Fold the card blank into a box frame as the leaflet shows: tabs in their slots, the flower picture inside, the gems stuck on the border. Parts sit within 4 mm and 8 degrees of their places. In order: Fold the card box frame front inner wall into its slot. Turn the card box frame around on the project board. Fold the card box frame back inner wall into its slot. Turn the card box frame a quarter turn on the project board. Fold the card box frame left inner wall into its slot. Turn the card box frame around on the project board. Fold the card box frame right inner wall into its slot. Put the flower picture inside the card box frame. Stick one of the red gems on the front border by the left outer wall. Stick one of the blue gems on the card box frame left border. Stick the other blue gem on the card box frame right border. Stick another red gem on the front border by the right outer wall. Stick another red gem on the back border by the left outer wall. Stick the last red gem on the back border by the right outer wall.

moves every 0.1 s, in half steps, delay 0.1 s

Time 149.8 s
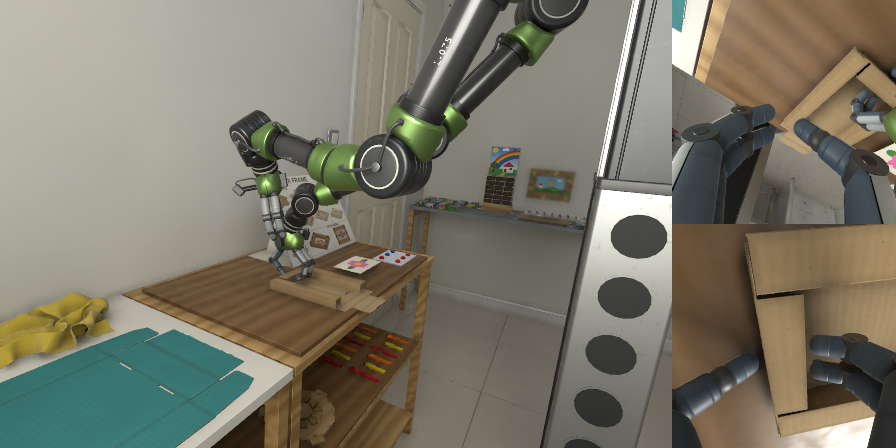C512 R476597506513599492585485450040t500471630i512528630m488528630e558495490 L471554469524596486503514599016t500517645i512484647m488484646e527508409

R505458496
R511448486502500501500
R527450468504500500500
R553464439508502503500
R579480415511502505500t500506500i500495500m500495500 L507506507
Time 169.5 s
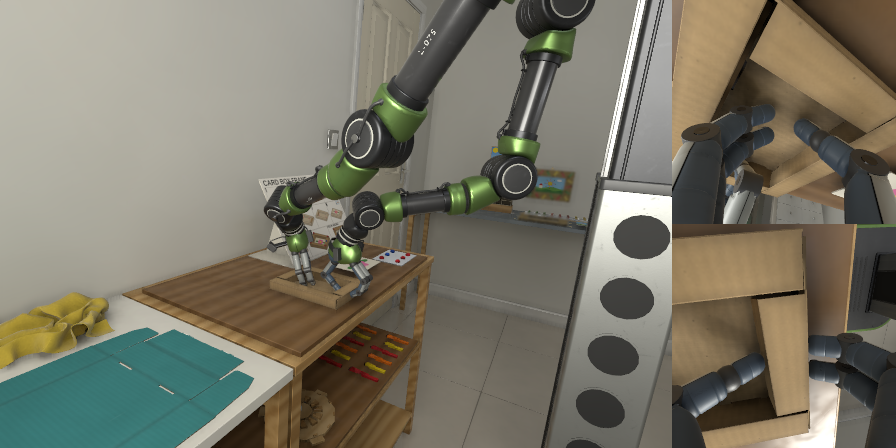C512 R514598484511599494586487450032t500476629i512525631m488525630e605515481 L488594499530595497502502600016t500517645i512484646m488484646e520499428

R501504498494500491500t500507497i500494498m500494498
R503504499491500487500t500511494i500491496m500491496
R503504499492500486500i500491497m500491497
R500502500495500490500t500508497i500491497m500491497
Rt500503500i500493498m500493498
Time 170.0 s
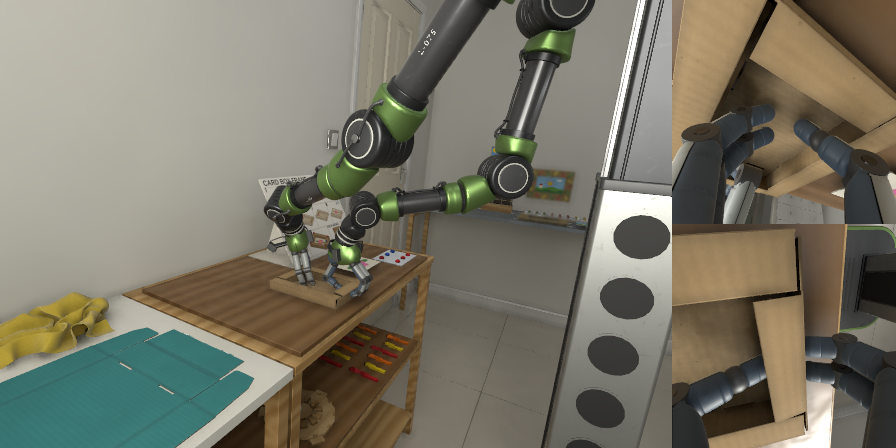C512 R516598483517598490585480451019t500484625i512521629m488521629e603515481 L488594499530595497502502600016t500517645i512484646m488484646e520499428

Rt500501502i500495499m500495499
R496500502498500499500t500498503i500497500m500497500
Rt500498503i500499501m500499501
Rt500498502
Rt500498501i500499500m500499500
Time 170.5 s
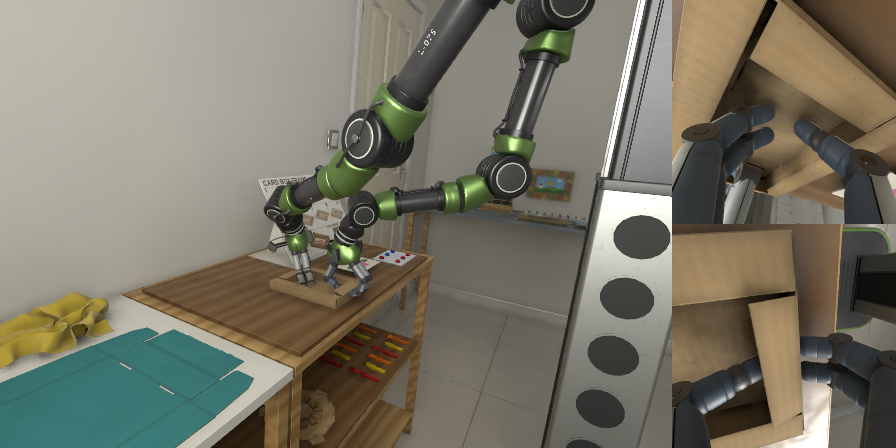C512 R516598483519598489584478451018t500484628i512519630m488519630e602515481 L488594499530595497502502600016t500517645i512484646m488484646e520499428

Ri500500499m500499500
R496504502t500499500m500500499
Rt500499500i500501500m500501500
hold
R496502502
